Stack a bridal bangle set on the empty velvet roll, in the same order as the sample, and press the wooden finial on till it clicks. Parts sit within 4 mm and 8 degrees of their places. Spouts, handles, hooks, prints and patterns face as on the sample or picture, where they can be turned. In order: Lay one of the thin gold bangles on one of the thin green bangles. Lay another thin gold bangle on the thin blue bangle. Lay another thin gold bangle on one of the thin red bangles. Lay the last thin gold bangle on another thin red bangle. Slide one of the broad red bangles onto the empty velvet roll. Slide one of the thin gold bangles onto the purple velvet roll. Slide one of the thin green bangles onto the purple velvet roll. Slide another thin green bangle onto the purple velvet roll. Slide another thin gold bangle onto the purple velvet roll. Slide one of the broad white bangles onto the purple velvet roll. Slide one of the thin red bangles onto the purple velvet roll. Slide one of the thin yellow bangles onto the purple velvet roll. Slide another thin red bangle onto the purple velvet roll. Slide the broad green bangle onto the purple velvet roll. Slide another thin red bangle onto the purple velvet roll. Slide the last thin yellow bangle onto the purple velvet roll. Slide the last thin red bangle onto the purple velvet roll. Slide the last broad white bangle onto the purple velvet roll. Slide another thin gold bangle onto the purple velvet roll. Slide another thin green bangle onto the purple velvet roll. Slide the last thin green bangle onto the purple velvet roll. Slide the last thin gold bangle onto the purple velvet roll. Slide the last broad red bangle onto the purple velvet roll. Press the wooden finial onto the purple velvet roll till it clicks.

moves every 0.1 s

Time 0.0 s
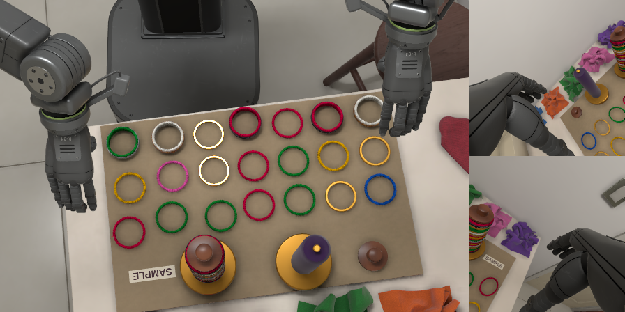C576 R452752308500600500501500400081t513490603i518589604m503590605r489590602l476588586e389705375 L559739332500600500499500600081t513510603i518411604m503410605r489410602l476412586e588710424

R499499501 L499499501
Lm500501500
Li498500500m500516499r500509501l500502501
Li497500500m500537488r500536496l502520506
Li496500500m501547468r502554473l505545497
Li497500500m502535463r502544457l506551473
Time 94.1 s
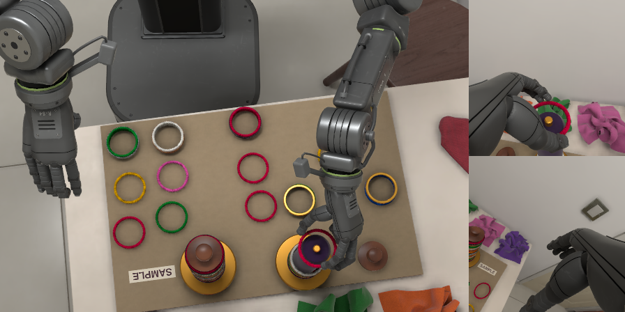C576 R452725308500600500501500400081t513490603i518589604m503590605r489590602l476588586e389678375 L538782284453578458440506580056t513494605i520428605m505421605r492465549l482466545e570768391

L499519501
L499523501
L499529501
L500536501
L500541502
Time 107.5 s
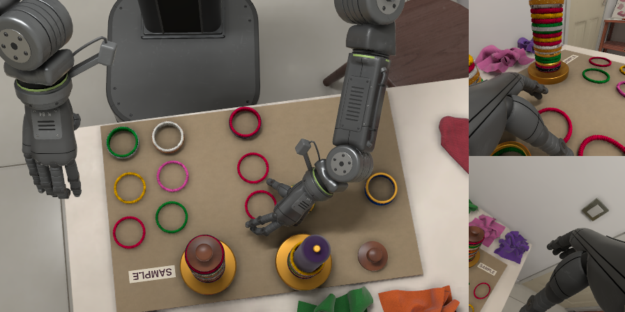C576 R452725308500600500501500400081t513490603i518589604m503590605r489590602l476588586e389678375 L519834311440577520539506592081t512508604i520413605m505412606r491466555l482467550e564774392

hold
hold
hold
hold
hold
L500506501t500493501i500505501m500505500
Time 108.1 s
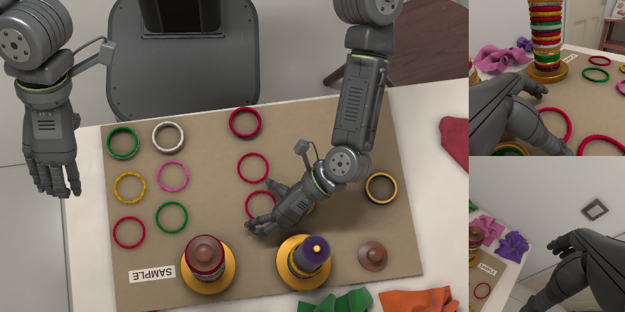C576 R452725308500600500501500400081t513490603i518589604m503590605r489590602l476588586e389678375 L519834311440578520539506592081t512508604i520413605m505413606r491466555l482467550e563774391

L500511501t500487501i500511501m500510500
L499509501500501500500t500488500i500511500m500511500
L499502501t500491499i500509499m500511499
L499499501t499500500i500497500m500501500
Lt499494500i500501500m500506500r500500499l500500499
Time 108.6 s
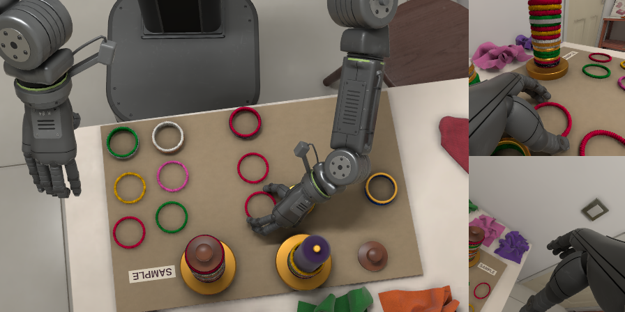C576 R452725308500600500501500400081t513490603i518589604m503590605r489590602l476588586e389678375 L519837311440578521540506592062t513497605i520423606m505422605r491466555l482467550e561775390

Lt500493500r500500497l500500498
Lt500493500
Lm500505500l500500498
Li500501500m500506500r500500498l501500498
L499497501r500500498
L499493501l500499498e505495500
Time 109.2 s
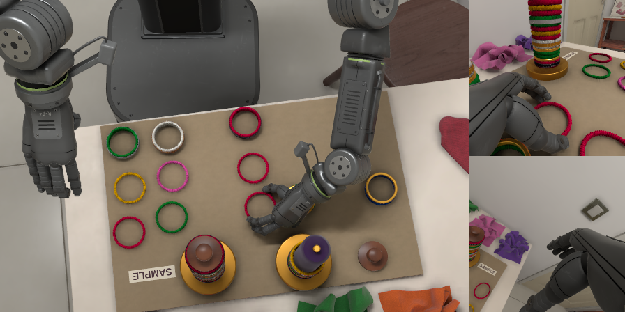C576 R452725308500600500501500400081t513490603i518589604m503590605r489590602l476588586e389678375 L519836311440578521540506592057t513495605i520427606m506423605r492466551l483467546e561775390

L500481501500498500500
L500468501500495500500
L500453500500489500500r500499499
L500444499500484500500
L501442498500480500500
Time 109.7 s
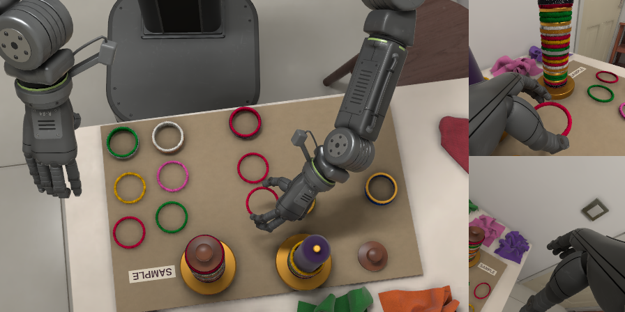C576 R452725308500600500501500400081t513490603i518589604m503590605r489590602l476588586e389678375 L519819310439578512526506596057t513495605i520427606m506423605r492465550l482466545e573768395

L501444497500478501500
L502448496500478501500
L503451496500478501500
L504453494500478501500
L506454492500477501500
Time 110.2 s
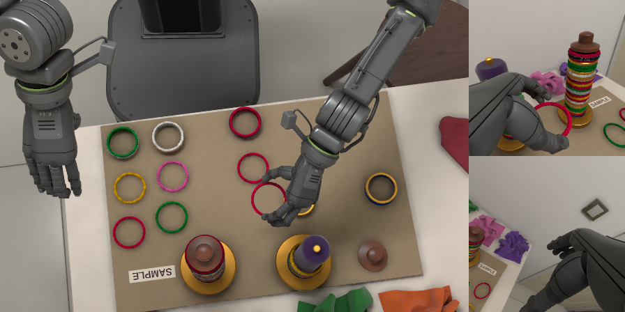C576 R452725308500600500501500400081t513490603i518589604m503590605r489590602l476588586e389678375 L521796307438578490492506599057t513495605i520427606m506423605r492465550l482466545e584755399

L509456489499477501500
L512457487499477501500e500496496
L515459482499477500500
L518463477500477500500
L523475470500478500500
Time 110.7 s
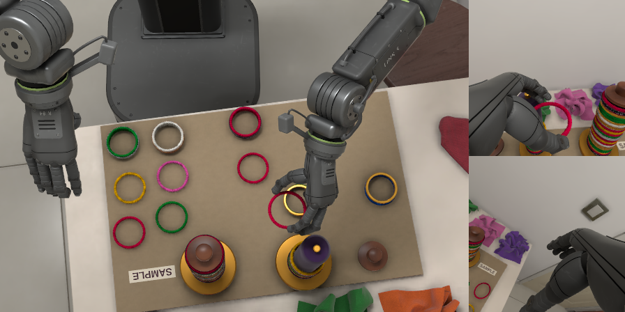C576 R452725308500600500501500400081t513490603i518589604m503590605r489590602l476588586e389678375 L528778298445578469457506590057t513495605i520427606m506423605r492465550l482466545e584754397

L527487466500480500500
L527500465500484500500
L524509469500489500500
L515509480500494500500
L507506492
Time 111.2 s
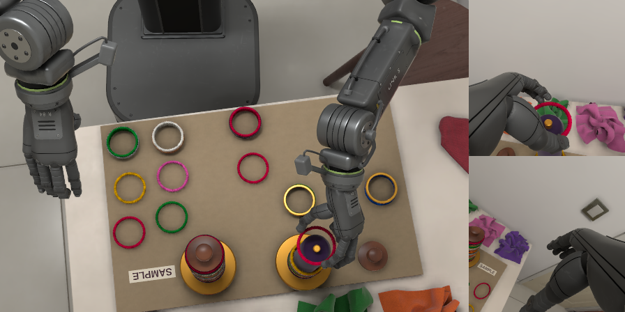C576 R452725308500600500501500400081t513490603i518589604m503590605r489590602l476588586e389678375 L538779284452578459441505580057t513495605i520427606m506423605r492465550l482466545e578755390

hold
L499500502499499499500
hold
hold
hold
hold
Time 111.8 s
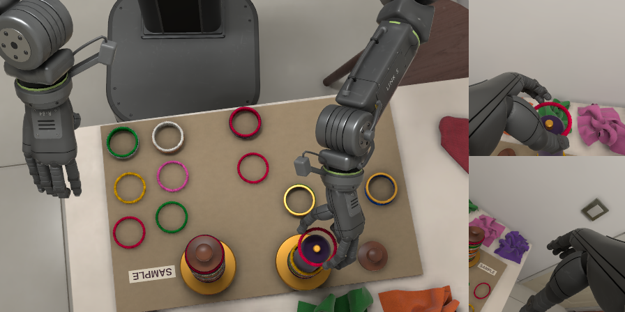C576 R452725308500600500501500400081t513490603i518589604m503590605r489590602l476588586e389678375 L538779284453578458440507580057t513495605i520427606m506423605r492465550l482466545e578756390

hold
L500502500
L500505499
L499511499
L499517500
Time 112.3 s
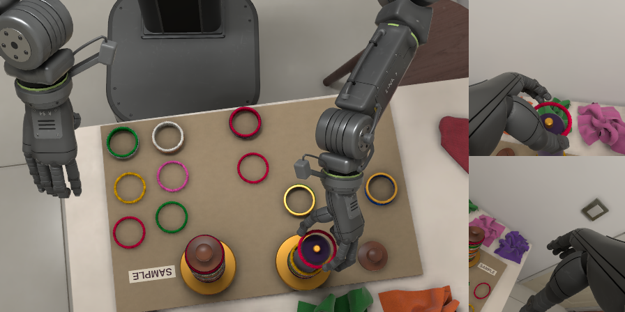C576 R452725308500600500501500400081t513490603i518589604m503590605r489590602l476588586e389678375 L538782284453578458440507580057t513495605i520427606m506423605r492465550l482466545e577757390

L499522501
L500526501500500500500
L499534502e494510502
L499542501
L499547501
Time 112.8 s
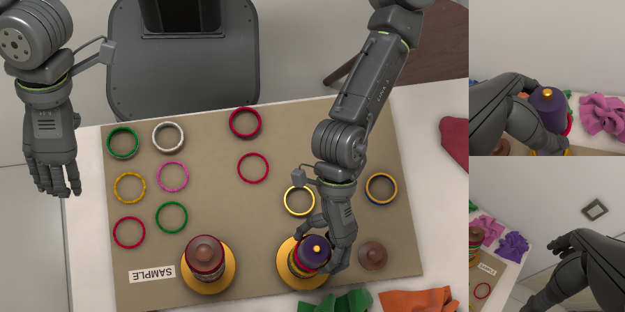C576 R452725308500600500501500400081t513490603i518589604m503590605r489590602l476588586e389678375 L538797284453578459440506580057t513495605i520427606m506423605r492465550l482466545e575761391

L500547501
L499542502500500500500
L499534502
L499521502
hold
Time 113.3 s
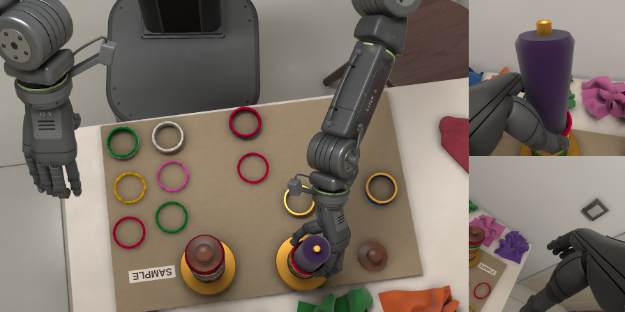C576 R452725308500600500501500400081t513490603i518589604m503590605r489590602l476588586e389678375 L538813284452578459440506580058t514495605i520427606m506423605r492465550l482466545e570768392

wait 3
L500500500t499496500m499504500
L500499500t499499500m500501500
Lt500501500i500499500m500499500
L499498501t500501500i500498500m500498500
Lt500502500i500497500m500498500
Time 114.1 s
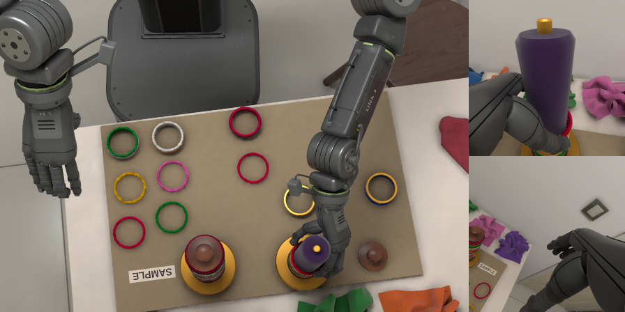C576 R452725308500600500501500400081t513490603i518589604m503590605r489590602l476588586e389678375 L538813284453578459440506580060t514496605i520426606m506422605r492465550l482466545e570768391

L500496502t500502500i500497500m500497500
L502495503t500506500i500494500m500495500r500500501l500500501
L505495506t499511499i500492500m500490500r500500502l500501502
L512495512i500493500m499493500r500500503l500501503
L519496519i500494500m499497500l501501503
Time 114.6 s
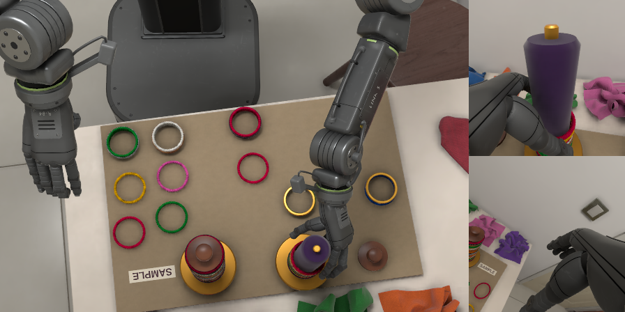C576 R452725308500600500501500400081t513490603i518589604m503590605r489590602l476588586e389678375 L540812285453578459440506580079t513506604i520417606m506412606r492465552l482467547e572768393

L523497524
L520497527500501500500i500498499r500500502e523488521
L509496534500503500500l500500501
L495495541500504500500l500500501
L479497546500506500500
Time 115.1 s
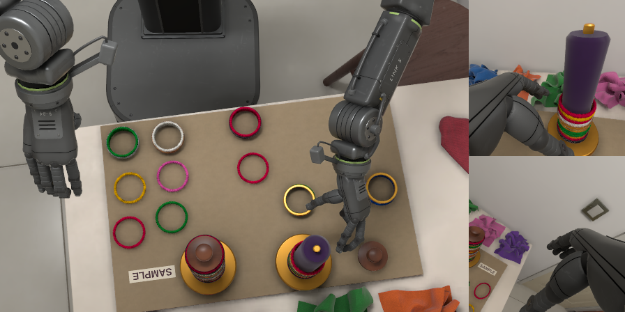C576 R452725308500600500501500400081t513490603i518589604m503590605r489590602l476588586e389678375 L547810299452578460442506581081t513508604i520416606m505413606r492465554l482467550e582763405

L466500546500507500500r500501501
L456504542500508500500
L449507536500509501500
L445509531500510501500
L443510527500510501500e487517500
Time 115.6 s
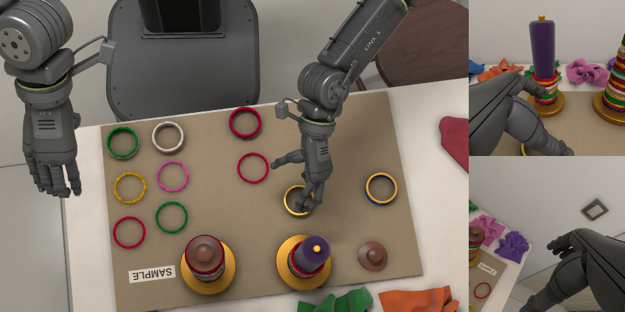C576 R452725308500600500501500400081t513490603i518589604m503590605r489590602l476588586e389678375 L528812317447578466452506588081t513508604i520416606m505413606r492466555l482467550e583767413

L443511524500510500500
L442511522500511500500
L441512520500511500500
L441511519500512500500
L441512518500512500500
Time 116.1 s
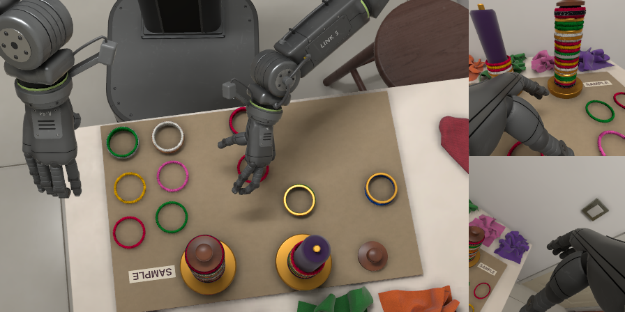C576 R452725308500600500501500400081t513490603i518589604m503590605r489590602l476588586e389678375 L502818327442578475467506594081t513508604i520416606m505413606r492466555l482467550e574777412

L441511517500512500500e473518488
L441511517500511500500e471517487
L441510517500511500500
L442511518500511500500
L442511519500510500500
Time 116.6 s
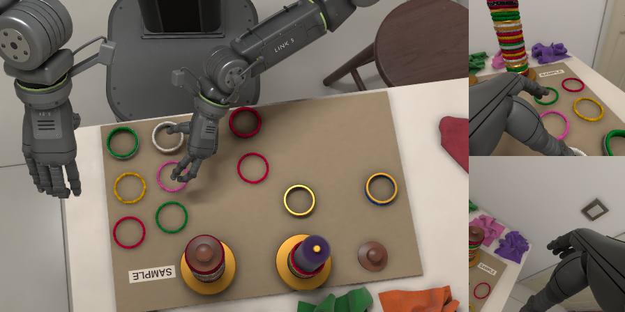C576 R452725308500600500501500400081t513490603i518589604m503590605r489590602l476588586e389678375 L475823335439578485485507599081t513508604i520416606m505413606r492466555l482467550e560785408

L443512519500509500500
L445513519500508500500e463514493
L454516517500507500500
L466516512
L481512507500502501500
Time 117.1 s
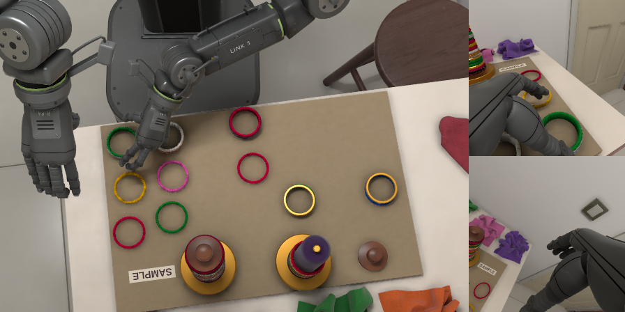C576 R452725308500600500501500400081t513490603i518589604m503590605r489590602l476588586e389678375 L452830342438578492496507600081t513508604i520416606m505413606r492466555l482467550e544792406

L492505504
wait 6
L501500501
hold
hold
hold
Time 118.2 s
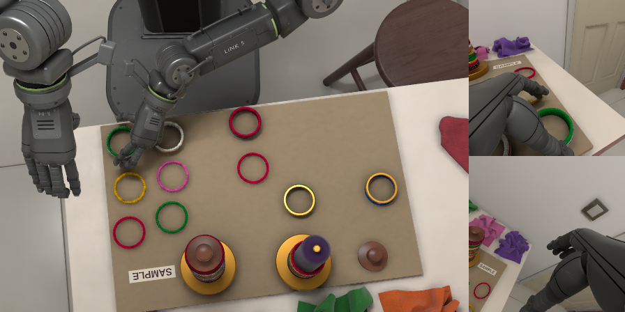C576 R452725308500600500501500400081t513490603i518589604m503590605r489590602l476588586e389678375 L450832343437577493497506600081t513508604i520415606m505413606r492466555l482467550e543793407

L500507502t499494501i500500499m500502500
L500513503t499488501i500506500m500508500
L500511503t500485501i500509500m500511500
Lt500489500m500511500
Lt500496500i500507499m500510500
